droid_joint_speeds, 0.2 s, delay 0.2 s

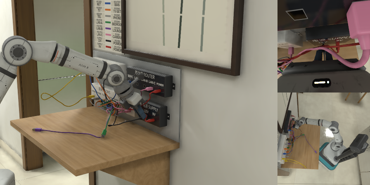R joints -24 26 88 14 33 -23, 672 305 85, 46 35 -82, 61 -80 -1, 10. Torso joints 264. Base. Camera 754 -1305 564, -6 97 -23, 100 6 0

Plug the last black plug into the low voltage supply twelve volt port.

[0.03, -0.16, 0.17, -0.06, 0.16, 0.05, 1.00, 0.000, 0.000, 0.000, 0.00]
